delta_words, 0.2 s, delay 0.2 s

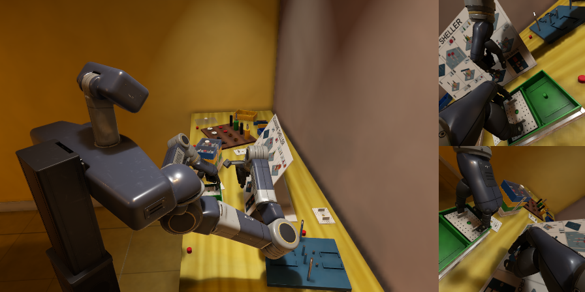R 77 693 996, -1 100 6, -25 -6 97, 5, tips 15 32 125, 16 61 126, 6 43 74, -10 40 66, -22 39 59. L -59 718 1000, -1 100 -1, -100 -1 -7, 34, tips 15 -13 124, 15 -79 125, 6 -45 62, -10 -43 56, -22 -42 51. Base. Camera 795, -1 46 89, 100 2 0

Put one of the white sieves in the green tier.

R right 0 close 1t500500500i500500500m500500500r500500500l500500500 L down 13 tipaway 0 close 15t501487499i501513499m500501501r500500500l500500500 B500500500
